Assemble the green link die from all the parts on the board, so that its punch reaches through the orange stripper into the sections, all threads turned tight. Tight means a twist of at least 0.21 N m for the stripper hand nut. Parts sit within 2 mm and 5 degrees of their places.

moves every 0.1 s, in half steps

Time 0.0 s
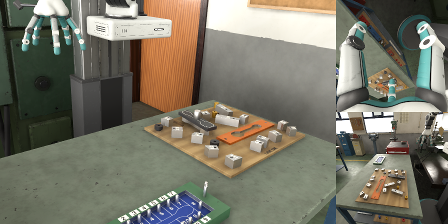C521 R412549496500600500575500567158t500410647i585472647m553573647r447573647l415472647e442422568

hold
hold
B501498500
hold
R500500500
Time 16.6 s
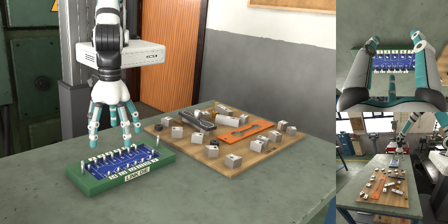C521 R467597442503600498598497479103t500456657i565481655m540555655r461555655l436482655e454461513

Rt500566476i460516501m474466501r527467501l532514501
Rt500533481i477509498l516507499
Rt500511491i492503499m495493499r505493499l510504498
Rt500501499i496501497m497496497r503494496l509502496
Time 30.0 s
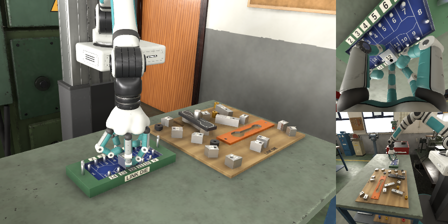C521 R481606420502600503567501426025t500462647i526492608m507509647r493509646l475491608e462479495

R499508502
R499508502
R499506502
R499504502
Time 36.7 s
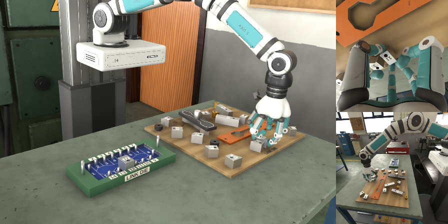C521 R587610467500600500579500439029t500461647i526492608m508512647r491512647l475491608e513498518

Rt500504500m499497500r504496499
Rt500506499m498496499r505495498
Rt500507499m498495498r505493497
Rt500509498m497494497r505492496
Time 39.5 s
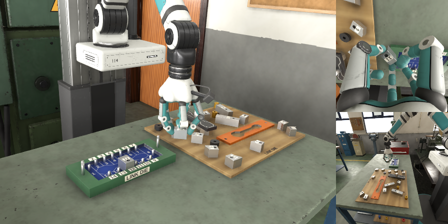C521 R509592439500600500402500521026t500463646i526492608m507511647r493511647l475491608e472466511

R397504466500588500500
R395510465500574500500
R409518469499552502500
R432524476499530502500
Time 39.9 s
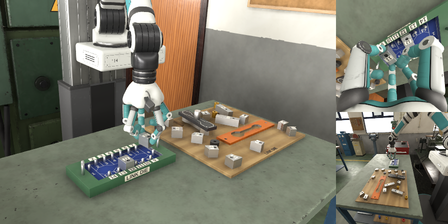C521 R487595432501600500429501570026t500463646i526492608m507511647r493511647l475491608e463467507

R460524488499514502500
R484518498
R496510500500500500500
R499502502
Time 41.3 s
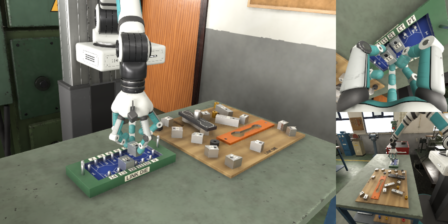C521 R482600430500600500433500575026t500463646i526492608m507511647r493511647l475491608e462470504

R499508502
R499508502498502499500
R499508502
R497508501
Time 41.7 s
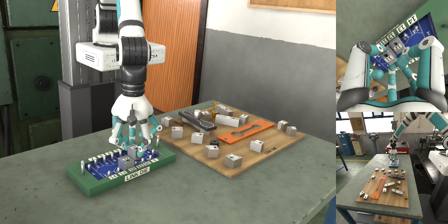C521 R482602430500600500434500575026t500463646i526492608m507511647r493511647l475491608e462471503

R496508498
R496508500
R497508501
R499508502
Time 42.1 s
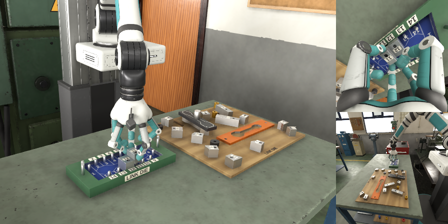C521 R482605430500600500434500575026t500463646i526492608m507511647r493511647l475491608e462472502

R499506502
R499506502
R499506502
R499508502
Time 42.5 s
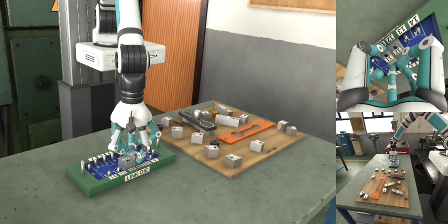C521 R482607430500600500434500575026t500463646i526492608m507511647r493511647l475491608e462473501

R499508502
R499506502
R499504502
hold
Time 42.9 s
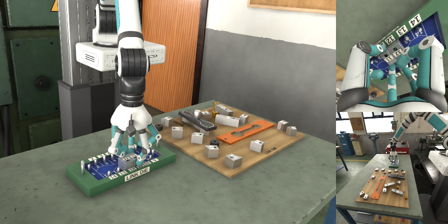C521 R482609430500600500434501575026t500463646i526492608m507511647r493511647l475491608e463474500

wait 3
Rt500496500m505506500r495506500
Rt500495500
Rt500494500m505506500r495506500
R499500502t500497500m503505501r496505500
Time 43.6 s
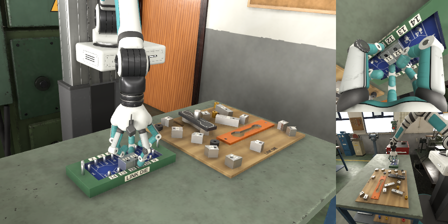C521 R482609430500600500434501575039t500458646i526492608m511516646r488516647l475491608e463474500

Rt500501500m501502500r499502500
Rm500499500r500499500
Rt500503500m500499500
Rt500503501
Rt500503501
R499498502
hold
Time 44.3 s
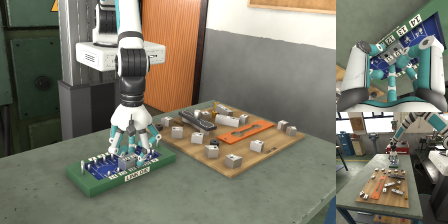C521 R482609430501600499434501575037t500461647i526492608m512517647r488516647l475491608e463474500

Rt500500499
R499498502t500498498
R499488502t500497498
R499474502
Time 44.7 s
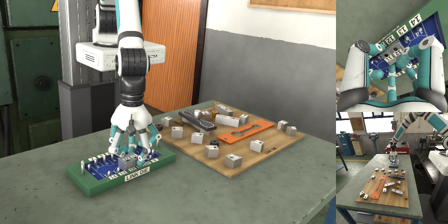C521 R482608430500600500434501575038t500460646i526492608m512517647r488516647l475491608e463474500

R504458506500498500500t500499501
R514446514500494500500
R536446532500482500500
R558458552500468500500
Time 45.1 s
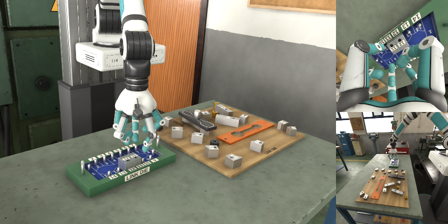C521 R486598433501600499429501571039t500459646i526492608m512517647r488516647l475491608e463467507

R577474569502448501500
R588486575500428500500
R588494575500414500500
R584498574500406500500
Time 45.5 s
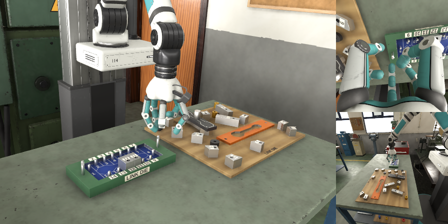C521 R504594449500600499404500526039t500459646i526492608m512517647r488516647l475491608e470462516

R582498573501402498500
R580498572503400499500
R579498570500400500500
R579498570500400500500
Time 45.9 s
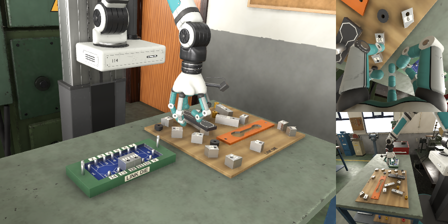C521 R523594465500600499412499452039t500459646i526492608m512517647r488516647l475491608e478461523

R579498570501400498500
R581498571503400499500
R579498570503400499500
R579498570501400498500
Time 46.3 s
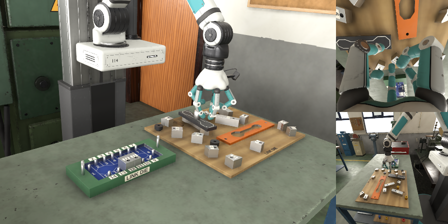C521 R541594480500600500470500404039t500459646i526492608m512517647r488516647l475491608e486461530

R579498570501400498500
R581498571500402500500
R584498574500406500500
R587498577501412498500
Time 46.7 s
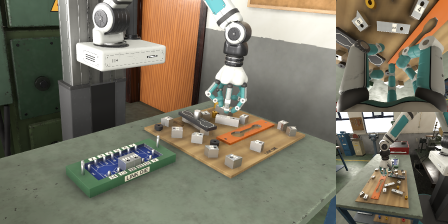C521 R560594496500600499544499410039t500459646i526492608m512517647r488516647l475491608e494464536

R585504577503428499500
R581508571501446498500
R565518557501464498500
R546526541501480498500
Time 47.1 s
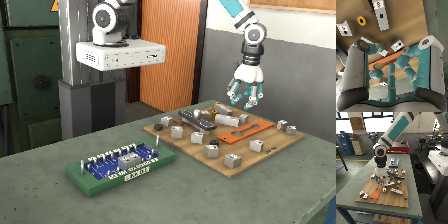C521 R578596512500600500578500437039t500459646i526492608m512517647r488516647l475491608e504470542

R524526521
R506522507
R497510501500500500500
R496502500
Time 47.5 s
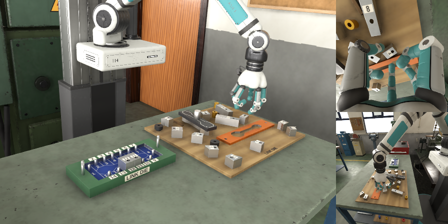C521 R582602515500600500580500440039t500459646i526492608m512517647r488516647l475491608e508473542

hold
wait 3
R496496498
hold
R496498498
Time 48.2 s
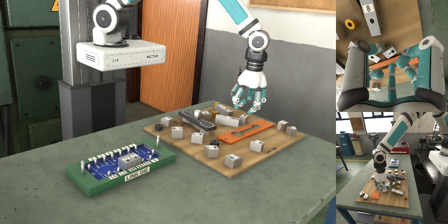C521 R581601514500600500580500440039t500459646i526492608m512517647r488516647l475491608e508473542

hold
hold
hold
R497506501
R497516501
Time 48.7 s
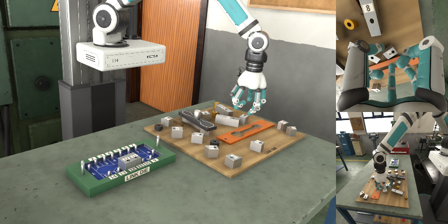C521 R581603515500600500580500440039t500459646i526492608m512517647r488516647l475491608e508473542

R497524501
R498526499
R497522501
R497516501
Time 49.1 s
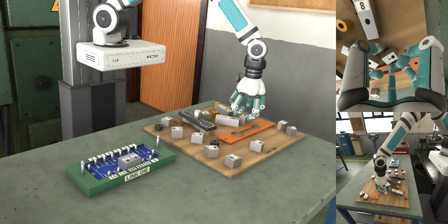C521 R581608515500600500580500440039t500459646i526492608m512517647r488516647l475491608e511476541

hold
R496500498
hold
hold
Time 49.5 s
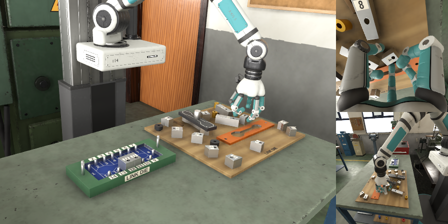C521 R581609514500600500580500440039t500459646i526492608m512517647r488516647l475491608e511477541

R497498501t500511500m495494500r505494500
Rt500516500
Rt500515500m496494500
Rt500508500
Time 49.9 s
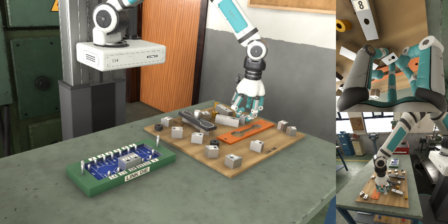C521 R581609515500600500580500440020t500474647i526492608m508511647r492511647l475491608e511477541

Rr503496499
Rt500503499m498497499r503495498
Rt500505499m497496498r504494497
Rt500506498m497495497r503493496
Rt500508497m496494496
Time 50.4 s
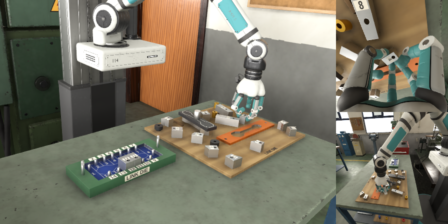C521 R581609515500600500580500440018t500474647i526492608m508510647r493510647l475491608e511477541

Rt500508496r503493495
Rt500509495m496494496r503493495
hold
R497496501
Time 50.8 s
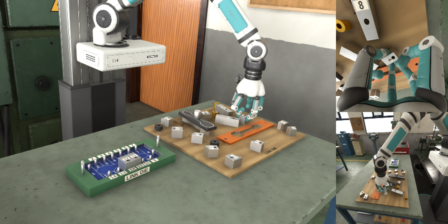C521 R581609515500600500580500440017t500475647i526492608m507510647r492510646l475491608e511477541

R497486501
R496474498
R490454494
R478436486
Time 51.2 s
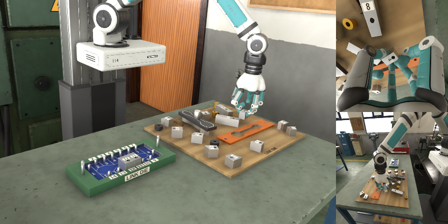C521 R580602514500600500580500440017t500475647i526492608m507510647r492510646l475491608e508474541

R454434470500496500500
R433440453500492500500
R417456439500484500500
R408470434500474500500
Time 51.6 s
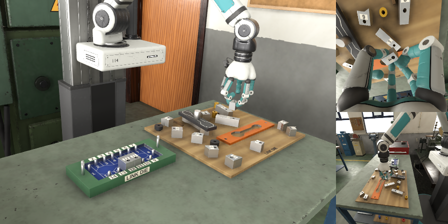C521 R565591503501600500585499448017t500475647i526492608m507510647r492510646l475491608e497464540

R404484430500462500500
R402492429499454502500
R401496431499450502500
R403496432499450502500
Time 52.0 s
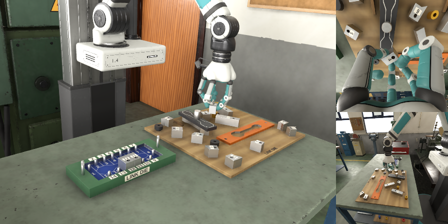C521 R544590487501600500598499480017t500475647i526492608m507510647r492510646l475491608e486459534

R402496429499450502500
R402498429500450500500
R402498429500450500500
R401498431499452502500
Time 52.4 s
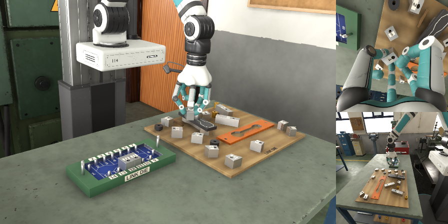C521 R522590471501600501598499518017t500475647i526492608m507510647r492510646l475491608e476457529

R403498432497452501500
R404498430497452501500
R402498429499452502500
R402498429499452502500
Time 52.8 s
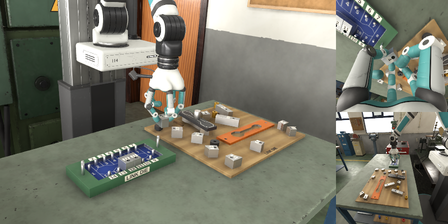C521 R501590455500600500585499552017t500475647i526492608m507510647r492510646l475491608e468457522

R404500430499458502500
R403504432500468500500
R407512433498480499500
R411520437497492501500
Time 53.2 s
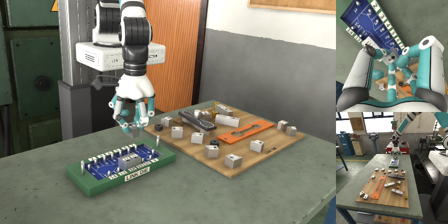C521 R480593440501600500573499569017t500475647i526492608m507510647r492510646l475491608e460461514

R429530451499500502500
R451536467499504502500
R475532483497504501500
R492524494
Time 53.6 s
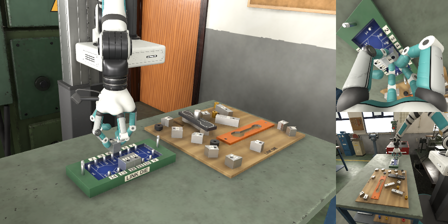C521 R471600433500600500574500567017t500475647i526492608m507510647r492510646l475491608e457467506

R499510502
hold
hold
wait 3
R501498503
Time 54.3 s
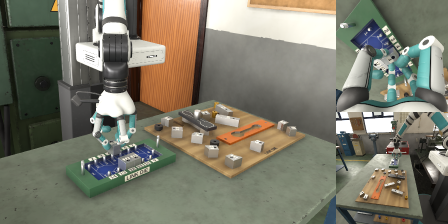C521 R471601433500600500574500567017t500475647i526492608m507510647r492510646l475491608e457467505

R503498503
hold
hold
hold
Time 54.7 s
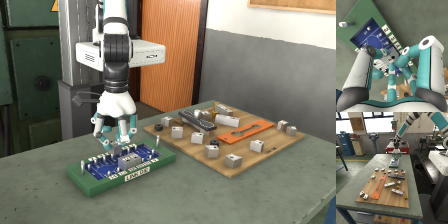C521 R471601433500600500574500567017t500475647i526492608m507510647r492510646l475491608e457467505

R499500502501500503500
R500502500500500506500
R500506500500500506500
R500508500
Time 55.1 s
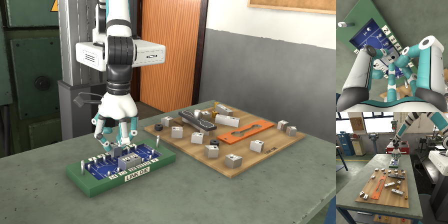C521 R471603433497600500574502567017t500475647i526492608m507510647r492510646l475491608e458468504

R499508502
R499506502
R499508502
R499508502
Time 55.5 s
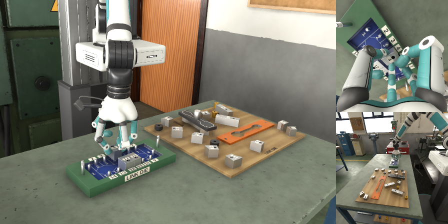C521 R471605433497600500574502567017t500475647i526492608m507510647r492510646l475491608e459470503

R499506502
R499506502
R497508503
R497510503
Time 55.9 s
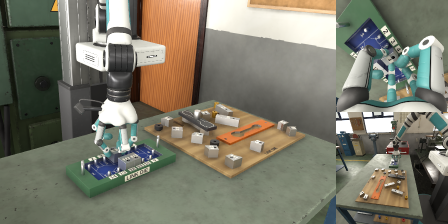C521 R471607433497600500574503567017t500475646i526492608m506510646r492510646l475491608e459471502

R499506502
hold
hold
Rt500497500m505506500r495506500
Rt500495500
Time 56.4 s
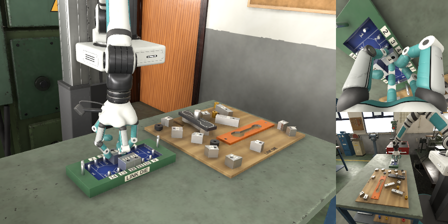C521 R471608433497600500574503567018t500474647i526492608m507510646r492510646l475491608e459471502

Rt500494500m505506500r495506500
Rt500497500m505507500r497505500
Rt500501500m506509502r500501500
Rt500503500m506509503r501499500
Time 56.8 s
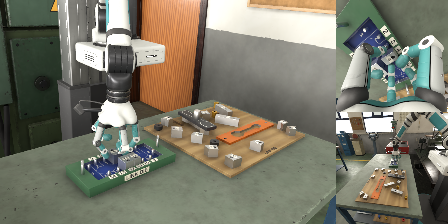C521 R471608433497600500574503567031t500469647i526492608m510515644r487516646l475491608e459471502

Rt500503500m504507504
Rm500501503
Rm497497501
R498502504m495494500
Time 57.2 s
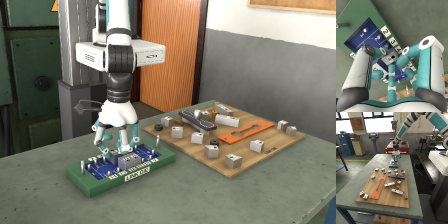C521 R471608433497600500574502567026t500472646i526492608m509514645r488515646l475491608e459471502

Rm495494500
hold
R499496502m501501502
R499488502m505505502
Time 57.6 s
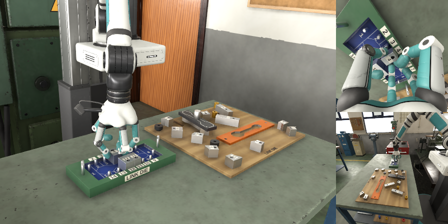C521 R471608433497600500574502567024t500472647i526492608m506511646r488515646l475491608e459471502

R501478503t500501500m507506501
R511464509
R527452518m501502500
R554454531500510500500t500499500m499500500
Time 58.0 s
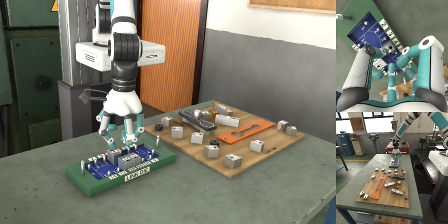C521 R476599436497600500575503566028t500473647i526492608m512516647r488515646l475491608e459467506

R577464545500522500500r501500501
R591474553499540497500
R597484558499554497500m500499500
R597492558499560497500
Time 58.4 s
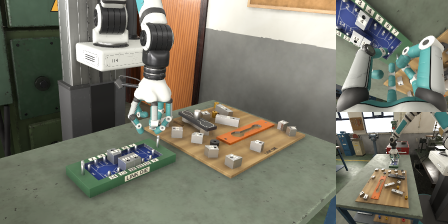C521 R496595447497600500592503538028t500472647i526492608m511515647r489515647l475491608e467462514

R597496558499562497500
R599498558500560496500
R599502558500558496500
R594508556502548496500
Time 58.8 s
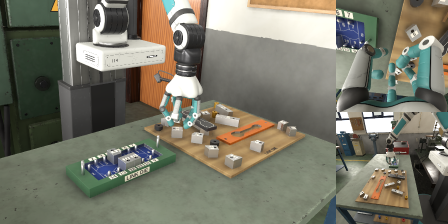C521 R519595460499600499600501495027t500472647i526492608m511515647r489515647l475491608e476462520

R587512551501534498500
R572518541501516498500
R554524531
R529524519501498498500
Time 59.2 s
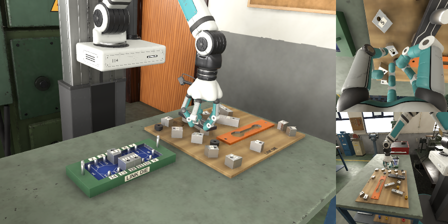C521 R534600469499600500599501484027t500472647i526492608m511515647r489515647l475491608e484465522

R510518506
R499510502
hold
hold
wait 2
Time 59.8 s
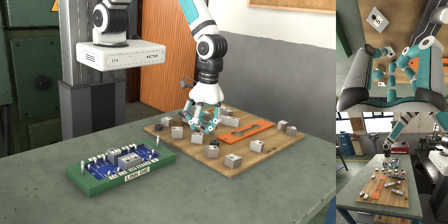C521 R534602469500600500599500485027t500472647i526492608m511515647r489515647l475491608e486466521

hold
R496498498
R494498498
hold
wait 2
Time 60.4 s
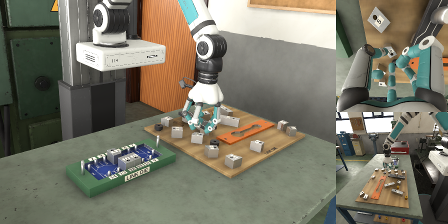C521 R534602469500600500599500485027t500472647i526492608m511515647r489515647l475491608e486466521

Rt500483500m501502500r499502500
hold
Rm501501500r499501500
hold
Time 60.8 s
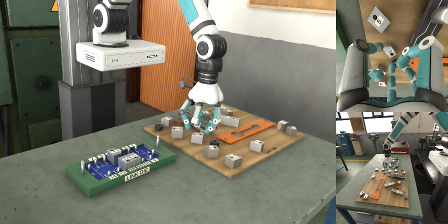C521 R534602469500600500599500485041t500455647i526492608m512516647r488516647l475491608e486466521

hold
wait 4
R500506500
R500516500500502500500
R500524500
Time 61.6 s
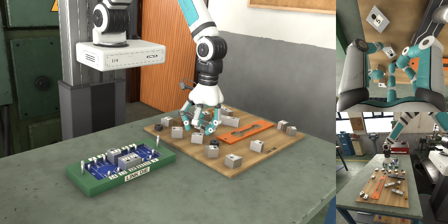C521 R534604469500600500599500484041t500455647i526492608m512516647r488516647l475491608e487467520

R497528501
R497522501
R497516501
R497508501
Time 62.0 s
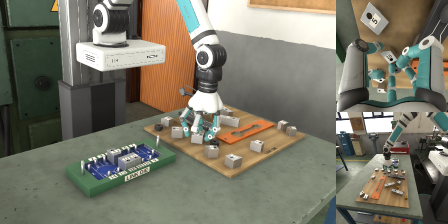C521 R534609469500600500599500484041t500455647i526492608m512516647r488516647l475491608e489470518

hold
hold
Rt500508500m497495500r505494500
hold
Rt500507500
